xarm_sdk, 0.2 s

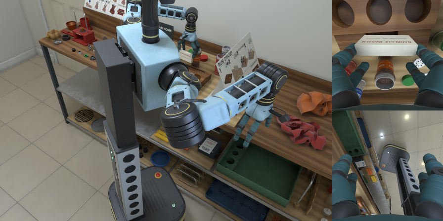R 243 -421 314, 0 0 -100, -95 -31 0, 112, tips 19 -66 131, 19 66 131, -19 66 131, -19 -66 131. L 435 356 157, -1 0 -100, -44 90 1, 85, tips 19 49 131, 19 -53 130, -19 -42 131, -19 42 131. Base. Camera -299 -856 966, 33 66 -67, 90 -43 2
right.set_servo_cartesian([242.6, -420.7, 313.9, -179.9, 0.0, -71.7])
right.set_gripper_position(850)
right.move_thumb(18.6, -65.9, 131.1)
right.move_index(18.6, 65.9, 131.1)
right.move_middle(-18.6, 65.8, 131.2)
right.move_ring(-18.6, -65.8, 131.2)
left.set_servo_cartesian([435.0, 356.0, 157.3, 179.6, -0.7, -154.1])
left.set_gripper_position(649)
left.move_thumb(18.6, 48.6, 130.6)
left.move_index(18.6, -52.9, 130.2)
left.move_middle(-18.6, -42.2, 131.2)
left.move_ring(-18.6, 42.3, 131.2)
base.move(0.0, 0.0, 0.0)

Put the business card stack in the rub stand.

right.set_servo_cartesian([242.2, -420.5, 314.0, -179.9, 0.1, -71.7])
right.move_thumb(18.6, -65.8, 131.2)
right.move_index(18.6, 65.7, 131.2)
right.move_middle(-18.6, 65.7, 131.2)
right.move_ring(-18.6, -65.7, 131.2)
left.set_servo_cartesian([447.2, 345.5, 114.7, 180.0, -0.1, -150.1])
left.set_gripper_position(535)
left.move_thumb(18.6, 41.6, 131.6)
left.move_index(18.6, -42.7, 131.2)
left.move_middle(-18.6, -42.6, 131.2)
left.move_ring(-18.6, 41.9, 131.2)
base.move(-0.1, 0.0, 0.0)
